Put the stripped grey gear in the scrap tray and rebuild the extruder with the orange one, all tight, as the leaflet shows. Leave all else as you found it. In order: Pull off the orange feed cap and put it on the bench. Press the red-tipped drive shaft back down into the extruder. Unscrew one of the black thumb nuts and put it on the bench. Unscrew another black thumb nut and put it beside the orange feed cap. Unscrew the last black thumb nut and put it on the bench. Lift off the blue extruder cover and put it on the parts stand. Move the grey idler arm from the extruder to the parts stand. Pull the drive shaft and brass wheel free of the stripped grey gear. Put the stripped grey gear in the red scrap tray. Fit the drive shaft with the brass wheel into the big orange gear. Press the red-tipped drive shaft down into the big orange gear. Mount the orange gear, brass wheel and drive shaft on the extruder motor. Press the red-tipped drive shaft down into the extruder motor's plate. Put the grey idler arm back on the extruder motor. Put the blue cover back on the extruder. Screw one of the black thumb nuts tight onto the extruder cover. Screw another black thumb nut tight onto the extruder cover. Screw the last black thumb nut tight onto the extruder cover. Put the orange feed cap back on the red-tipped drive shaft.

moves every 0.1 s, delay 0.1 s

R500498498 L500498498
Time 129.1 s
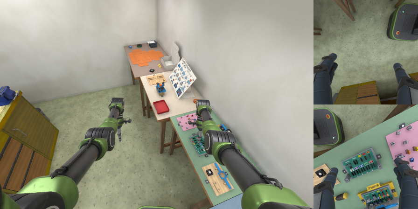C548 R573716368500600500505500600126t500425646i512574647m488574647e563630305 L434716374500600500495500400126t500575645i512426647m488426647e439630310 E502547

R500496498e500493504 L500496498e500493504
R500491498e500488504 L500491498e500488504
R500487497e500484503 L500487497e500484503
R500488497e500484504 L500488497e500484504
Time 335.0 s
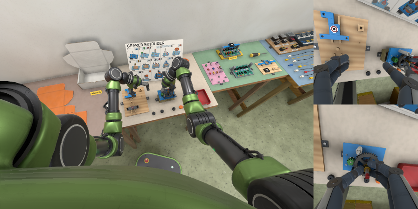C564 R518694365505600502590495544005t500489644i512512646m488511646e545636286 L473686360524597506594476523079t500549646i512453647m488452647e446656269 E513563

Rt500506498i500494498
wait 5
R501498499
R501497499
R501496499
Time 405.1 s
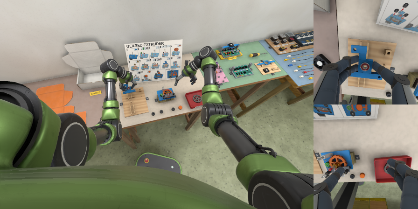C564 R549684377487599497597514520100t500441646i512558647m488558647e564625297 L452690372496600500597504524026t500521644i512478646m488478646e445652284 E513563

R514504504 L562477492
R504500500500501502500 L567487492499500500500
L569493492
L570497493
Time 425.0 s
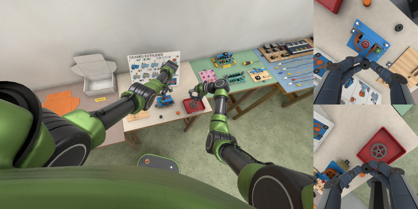C564 R566710362482598510587521456016t500482645i512515647m488516646e566647267 L509713373503600501420503440015t500517645i512484646m488485646e481624314 E513563

L500500499501571501500m500506498
L500500499501572501500
L501500499501572501500t500490497i500504499
L501500499502572501500m500505498
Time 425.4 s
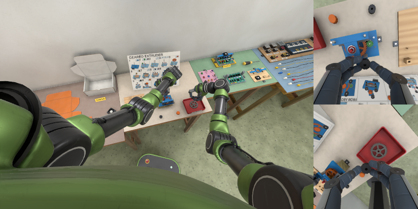C564 R566709362482598510587521456016t500482645i512515647m488516646e566647267 L509713373503600499401503515016t500517645i512484646m488485646e479635302 E513563

L501501499502571501500
L501501499502571500500
L501501499502571500500
L501501499502571500500
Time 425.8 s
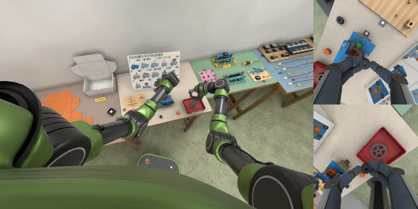C564 R566710362482598510587521456016t500482645i512515647m488516646e566647267 L510713374501600497451503587016t500517645i512484646m488485646e470647288 E513563

L501501499502570500500t500491497i500504499
L501501499502568500500t500492497i500503499m500504499
L500501499502552499500t500497499i500501500m500502500
L500501499501531499500t500501500i500499500m500499500
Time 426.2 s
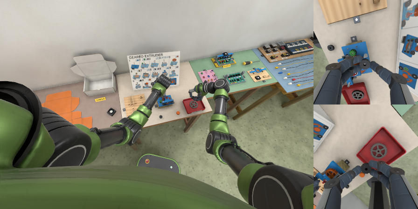C564 R566709362482598510587521456016t500482645i512515647m488516646e566647267 L510713374499600498524502597016t500517645i512483646m488484646e464651282 E513563

Lt500502500i500499500m500498500
Lt500503500i500497500m500497500
Lt500504500i500497500m500497500
hold
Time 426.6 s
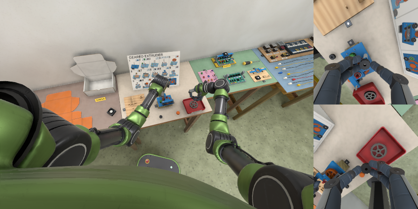C564 R566710362482598510587521456016t500482645i512515647m488516646e566647267 L510713374499600498535502594021t500519645i512481647m488482646e463651282 E513563

Li500498500m500498500
Lm500498500
L499499499500493500500t500501500i500499500
L499499499500473500500
L499499499500453500500
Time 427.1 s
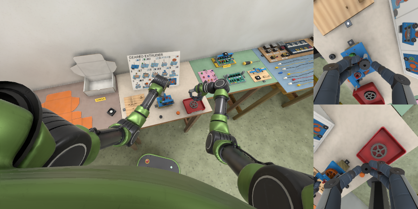C564 R566709362482598510587521456016t500482645i512515647m488516646e566647267 L510713373499600498533502594026t500522645i512479647m488479646e463651282 E513563

L499498499500439500500
L499498500501432500500
L499498500501430501500
L499498500501429501500
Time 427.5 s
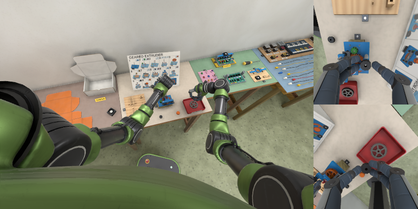C564 R566710362482598510587521456016t500482645i512515647m488516646e566647267 L509713373501600497465503594027t500523645i512478647m488479646e469648286 E513563

L499498500501429501500
L499499499501429501500
L499499499500430501500
L499498498500430500500
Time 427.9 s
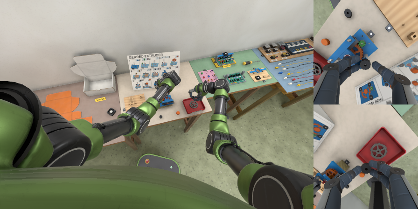C564 R566710362482598510587521456016t500482645i512515647m488516646e566647267 L509713373502600499413502549027t500523645i512478647m488479646e475642294 E513563

L498498498500430500500
L498498498499430500500
L498498498499429500500
L498497498499429500500
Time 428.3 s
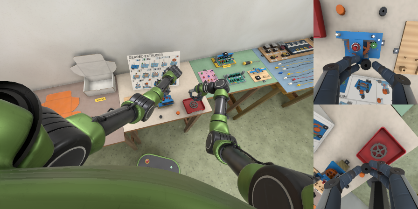C564 R566710362482598510587521456016t500482645i512515647m488516646e566647267 L510714373503600501407503462027t500523645i512479647m488479646e481628310 E513563

L498498497499429501500
L498498497499430500500
L499498497499430500500
L499498497500430500500
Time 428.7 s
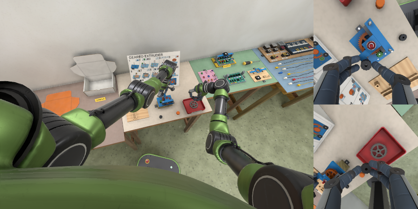C564 R566710362482598510587521456016t500482645i512515647m488516646e566647266 L510713373501600502454502411027t500523645i512479647m488479646e480622316 E513563

R499499499 L499498498500429499500
L499498498500429499500
L499498498499429499500
L500498498499430499500
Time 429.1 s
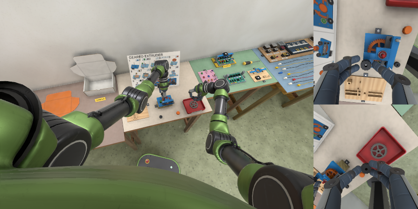C564 R566710362482598510587521456016t500482645i512515647m488516646e566647266 L510713373499600503542503409027t500523645i512479647m488479646e470634309 E513563

L500499498499430499500
L500499498500430499500
L500499499500430499500
L500499499500430499500
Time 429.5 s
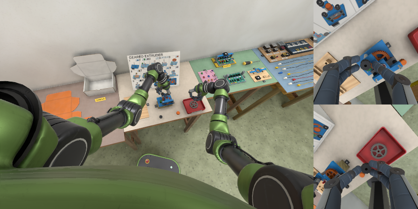C564 R566710362482598510587521456016t500482645i512515647m488516646e566647267 L510713373497600501594503466027t500523645i512479647m488479646e463644297 E513563

L500499499501430499500
L500499499501430500500
L500499499501431500500
L500499500501436499500t500496500i500505500m500504500
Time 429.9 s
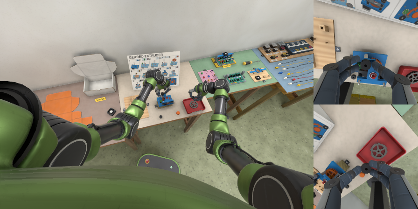C564 R566710362482598510587521456016t500482645i512515647m488516646e566647267 L510713373497600499594503535027t500523645i512479647m488479646e461649288 E513563

L501499500502455499500
L501499500501475499500t500496500
Lt500497499i500503499
L500499499500497500500t500487495i500510496m500510497
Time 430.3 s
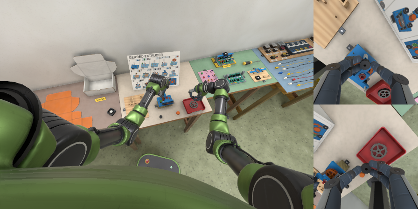C564 R566710362482598510587521456016t500482645i512515647m488516646e566647267 L510713374499600498558502581020t500519645i512483647m488482646e461651283 E513563

Rt500506498i500494497m500493497 Lt500480491i500516494m500516494
Lt500486494i500512496m500512496
Lt500487495
Lt500488495
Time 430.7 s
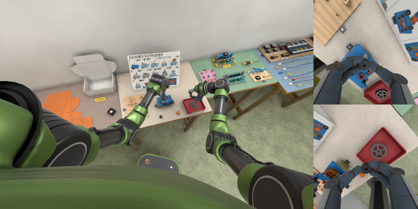C564 R566710362482598510587521456016t500482645i512515646m488515646e566647267 L510713373499600498557502582015t500516644i512485646m488483646e462651282 E513563

Lt500489496i500510496m500510496
L499499499500505500500i500510497m500510497
Ri500496499m500494498 L499499499500523500500t500490497
L500499498500543500500i500509497m500509497
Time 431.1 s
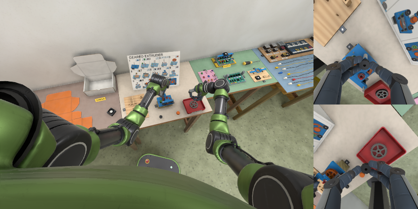C564 R566710362482598510587521456016t500482645i512515646m488515646e566647267 L510713373499600498558502582015t500516644i512484646m488483646e462651282 E513563

L500500498500559500500
L500499498500567499500
L500500499500570499500t500491497i500507498m500507498
L500499498500571498500
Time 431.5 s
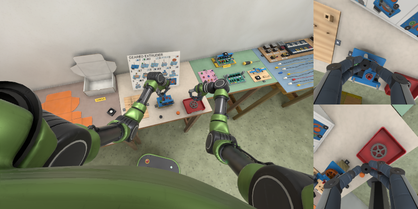C564 R566710362482598510587521456016t500482645i512515646m488515646e566647267 L510713373497600499596503529015t500517644i512485646m488484646e462648290 E513563

L500499498500571499500
L499499498500571499500t500490496i500508497m500508497
L499499499500571499500t500489496i500509497m500509497
L499499499499571500500t500488496
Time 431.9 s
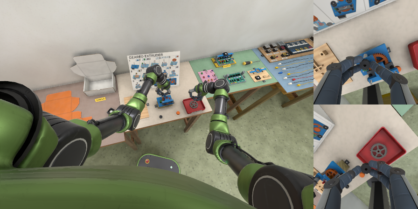C564 R566710362482598510587521456016t500482645i512515646m488515646e566647267 L510713373498600502592503460016t500517644i512485646m488484646e464643299 E513563

L499499498499570500500
L499499498499570500500t500489496
L499499498499570500500
L498498498500571500500
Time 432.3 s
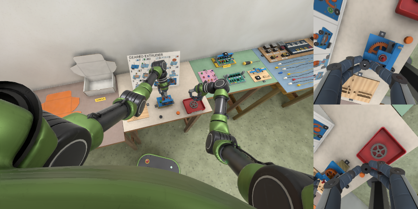C564 R566710362482598510587521456016t500482645i512515646m488515646e566647267 L510713373499600502535502406015t500516644i512485646m488484646e471631311 E513563

L499498498500571501500
L499499498500571501500t500490497i500508497
L499499499500571501500m500508497
L499499499501571500500t500491497
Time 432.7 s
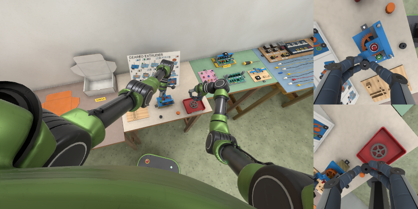C564 R566710362482598510587521456016t500482645i512515646m488515646e566647267 L509713373501600501448502414015t500517645i512485646m488484646e481622316 E513563

L499499499501571500500
L499499499501571500500
L499499500501571501500
L499499501502571501500
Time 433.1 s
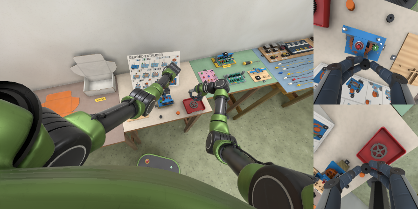C564 R566710362482598510587521456016t500482645i512515646m488515646e566647267 L509713373503600499403503478015t500517645i512485646m488484646e480633305 E513563

L500499501502571500500
L500499501502571500500
L500499500502571500500
L501499500502571500500
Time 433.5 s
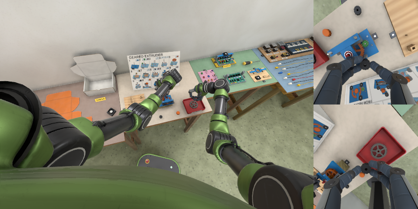C564 R566710362482598510587521456016t500482645i512515646m488515646e566647267 L509713373502600498411503546015t500517645i512485646m488484646e476641295 E513563

L501499500501571500500
L501500500501571500500
L501499499501570499500
L501499499502566499500t500492497i500506498m500506498
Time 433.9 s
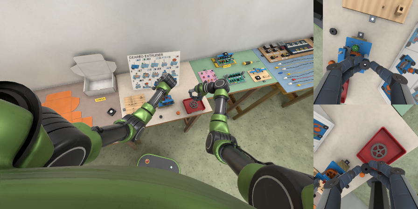C564 R566710362482598510587521456016t500482645i512515646m488515646e566647267 L510713373500600497472503596015t500517645i512485646m488484646e468648285 E513563

L500499500502549499500t500497499i500502499m500502499
L500499500501529499500t500501500i500499500m500499500
Lt500502500i500498500m500498500
Lt500503500i500497500m500497500
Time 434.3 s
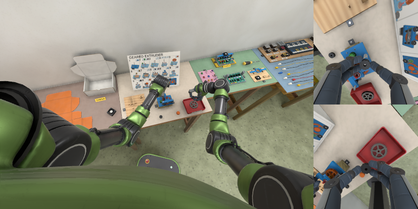C564 R566710362482598510587521456016t500482645i512515646m488515646e566647267 L510713373499600498532502595017t500518645i512484646m488483646e463651282 E513563

Lt500503500m500497500
Li500498500
Lt500501500
Li500499500
L499499499500490500500t500501500i500498500m500499500
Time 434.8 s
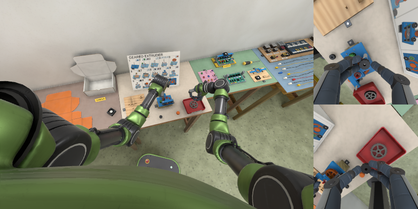C564 R566710362482598510587521456016t500482645i512515646m488515646e566647267 L510713373500600498535502594024t500521645i512481646m488480646e462651282 E513563

L499499499500471500500i500498500
L499499499500451500500m500499500
L499499499501438500500
L499498500501432501500t500501500i500499500
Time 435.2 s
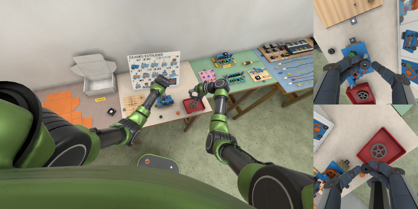C564 R566710362482598510587521456016t500482645i512515646m488515646e566647267 L510713373500600497511503599026t500522645i512479646m488479646e464650282 E513563

L499498500501430501500
L499498500501429501500
L499498499501429500500
L499498499501429500500
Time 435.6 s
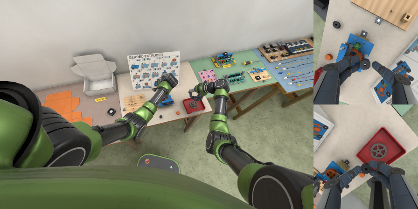C564 R566710362482598510587521456016t500482645i512515646m488515646e566647267 L509713373502600498430502572028t500523645i512478646m488479646e473644292 E513563

L499498498500429500500
L499498498499429501500
L498498498499430501500
Rt500508498 L498498498499430501500
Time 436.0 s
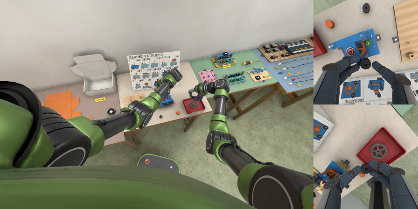C564 R566710362482598510587521456016t500482645i512515646m488515646e566647267 L510713373503600500400503499028t500523645i512478646m488479646e480634304 E513563

L498498498500430500500
L498498498500429500500
L498498498499429500500
L498498498499429500500
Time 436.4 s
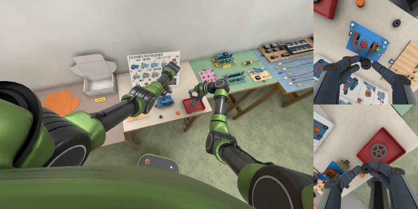C564 R566710362482598510587521456016t500482645i512515646m488515646e566647266 L510713373502600502424503435028t500523645i512478646m488479646e481626312 E513563

L499498498499430500500
L499498497499430500500
L499498497500430499500
L499498497500430499500
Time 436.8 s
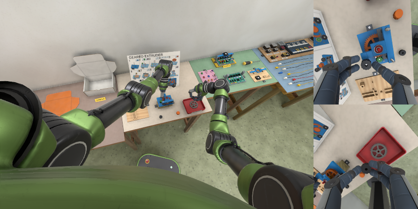C564 R566710362482598510587521456016t500482645i512515646m488515646e566647266 L510713373499600502504502400028t500523645i512478646m488479646e474628314 E513563

L500499498500429499500
L500499498500429499500
L500499498499429499500
L500499498500430499500
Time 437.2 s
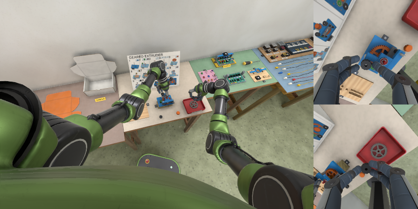C564 R566710362482598510587521456016t500482645i512515646m488515646e566647267 L510713373498600502575503434028t500523645i512478646m488479646e466640303 E513563

L500499499500430499500
L500499499500430499500
L500499499501430499500
L500500499501430499500
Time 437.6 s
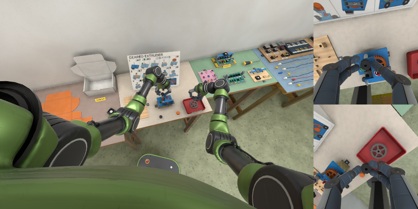C564 R566710362482598510587521456016t500482645i512515646m488515646e566647267 L510713373497600500600503498028t500523645i512478646m488479646e462646293 E513563

L500500499501431499500
L500500500501438499500t500496500i500505500m500504500
L501499500501457499500
L501499500501477499500
